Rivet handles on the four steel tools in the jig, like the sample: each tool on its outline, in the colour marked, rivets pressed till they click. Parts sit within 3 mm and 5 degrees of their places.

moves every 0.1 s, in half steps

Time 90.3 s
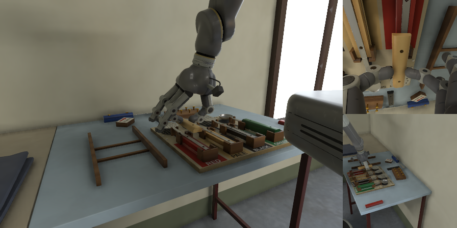C515 R511545388474595515411483457021t500476658i530595676m500520661r470595676e568398337

R596500469e556480479
R589506471e547486480
R566514479e530494495
R539520488e517502511
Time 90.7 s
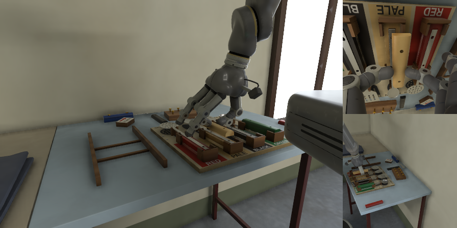C515 R529546382474595515411483457021t500476658i530595676m500520661r470595676e578394334

R517514494e506502513
Re499500504
R500500500
hold
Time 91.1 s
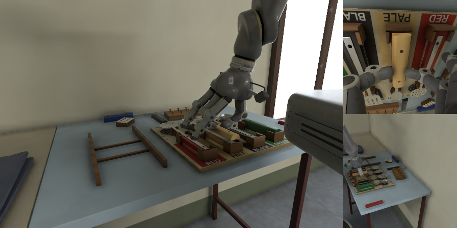C515 R532548381474596515411483457021t500476658i530595676m500520661r470595676e579395335

hold
R500500500500498500500
R502508501
R501516503
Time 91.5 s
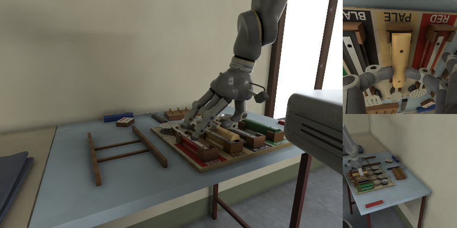C515 R532549381474596514412483456021t500476658i530595676m500520661r470595676e579395337

R501516503498500499500
R501512503
R502508501
R504504501
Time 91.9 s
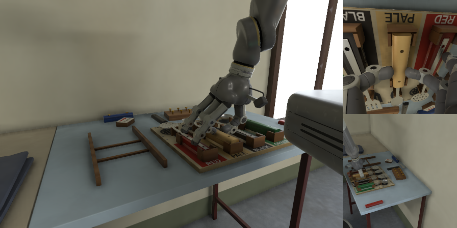C515 R532552381475596514412483456021t500476658i530595676m500520661r470595676e579397341

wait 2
Rt500503498m500493497
R502500501t500501499m500497499
R502498501t500499500m500501500
R504494501t500497500m500502500
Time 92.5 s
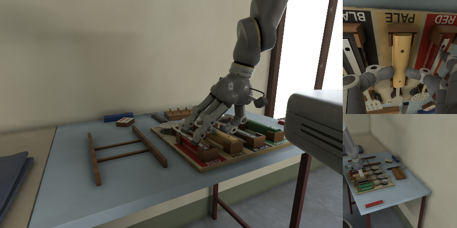C515 R532552382475596514412483456021t500477658i530595676m500521661r470595676e579397341

R507478503t500496500m500504500
R517464507t500496500m500504500
R546472520498500499500i500513494r500512494
R575486534497500497500t500499500i500520489m500501499r500517491
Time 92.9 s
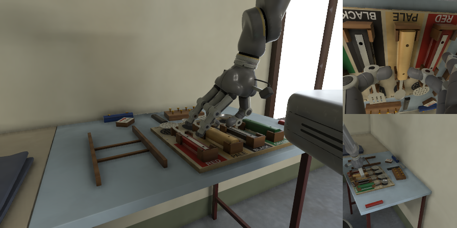C515 R537546384475596513412483456029t500473658i530597675m500525661r470598675e582394334

R589498542496498494500i500520488r500517490e520500504
R590502540494498493500i500515490r500516489e514504514
R588504539492500493500i500511491r500513490
R589504542495500491500i500508493r500510492
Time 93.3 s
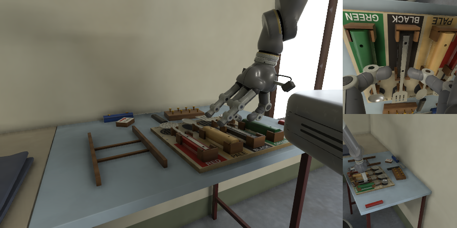C515 R557546393478597509411484456029t500473658i530619662m500525660r470619662e587395337

R589504542495500491500
R589506542493500491500
R589506542495498491500
R589504542495498491500r500501499
